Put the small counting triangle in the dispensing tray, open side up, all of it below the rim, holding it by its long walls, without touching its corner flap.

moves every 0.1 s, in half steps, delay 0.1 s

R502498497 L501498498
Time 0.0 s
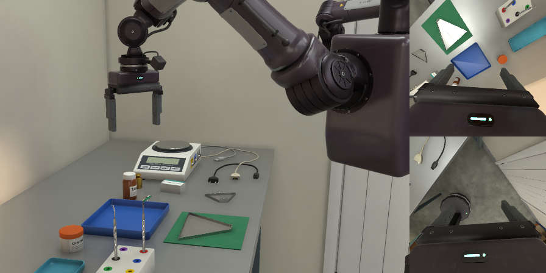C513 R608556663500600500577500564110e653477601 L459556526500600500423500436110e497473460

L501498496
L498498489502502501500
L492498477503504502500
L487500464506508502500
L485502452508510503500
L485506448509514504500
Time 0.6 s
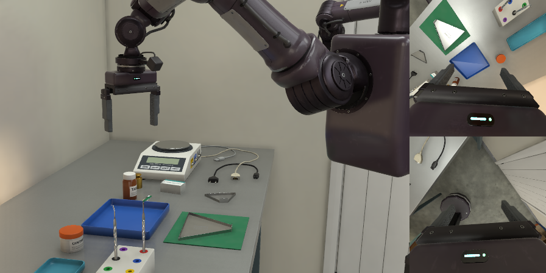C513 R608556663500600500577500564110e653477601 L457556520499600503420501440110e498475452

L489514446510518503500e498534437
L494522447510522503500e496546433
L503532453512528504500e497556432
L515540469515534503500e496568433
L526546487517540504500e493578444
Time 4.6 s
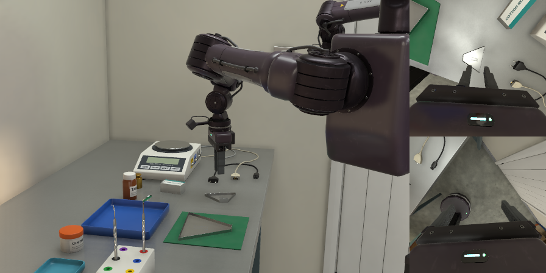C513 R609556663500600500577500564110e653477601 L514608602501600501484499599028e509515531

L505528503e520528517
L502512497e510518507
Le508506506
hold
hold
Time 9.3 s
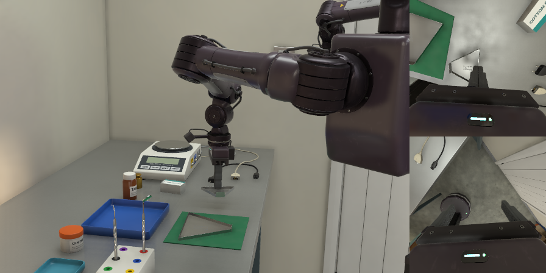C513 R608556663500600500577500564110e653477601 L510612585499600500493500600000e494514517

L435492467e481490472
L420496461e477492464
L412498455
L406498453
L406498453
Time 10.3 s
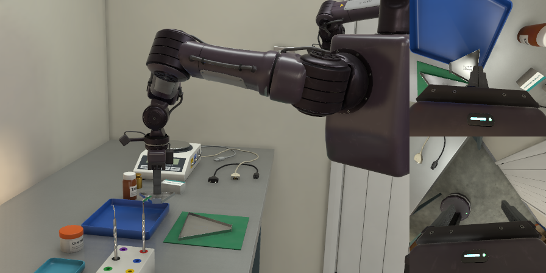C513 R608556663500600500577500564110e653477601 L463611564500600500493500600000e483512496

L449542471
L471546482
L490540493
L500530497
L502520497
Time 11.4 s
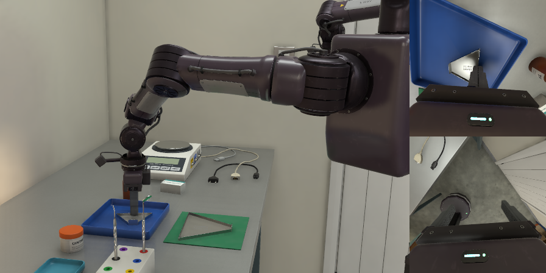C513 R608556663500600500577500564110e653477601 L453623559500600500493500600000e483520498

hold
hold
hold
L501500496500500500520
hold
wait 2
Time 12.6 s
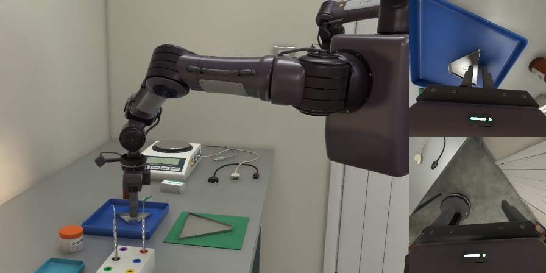C513 R608556663500600500577500564110e653477601 L453623559500600500493500600020e483519498

L502458497
L502444497
L501432498
L501424498
L502428497
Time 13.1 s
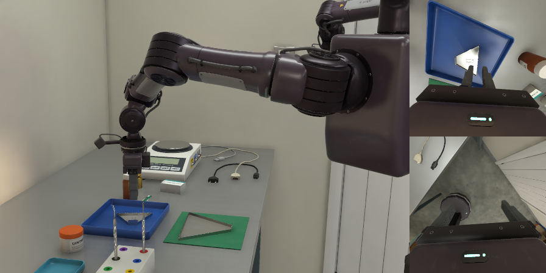C513 R608556663500600500577500564110e653477601 L453607559499600500493500600020e482511494

L502440497
L501456498
L501472498
L501486498
L502494497
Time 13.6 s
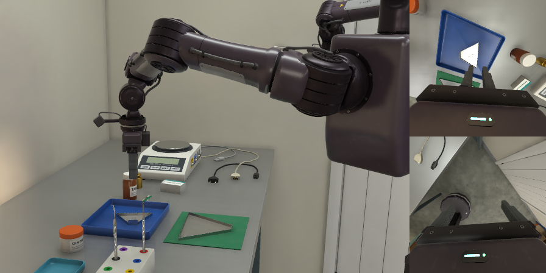C513 R608556663500600500577500564110e653477601 L453596559500600500493500600020e483506493

hold
hold
hold
hold
hold
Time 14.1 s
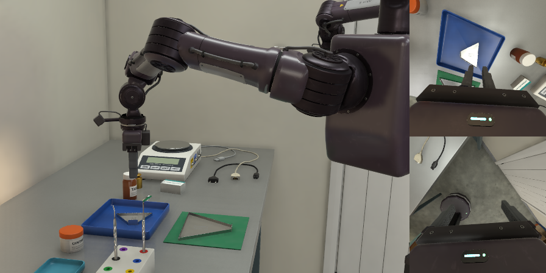C513 R608556663500600500577500564110e653477601 L453596559500600500493500600020e483506493

hold
hold
hold
hold
hold
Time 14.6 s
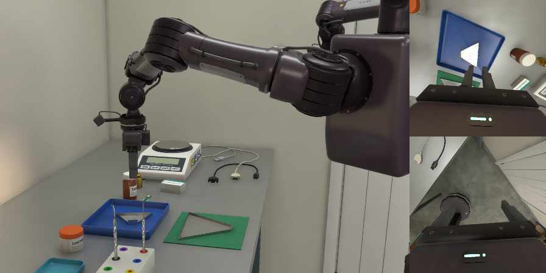C513 R608556663500600500577500564110e653477601 L453596559500600500493500600020e483506493

done
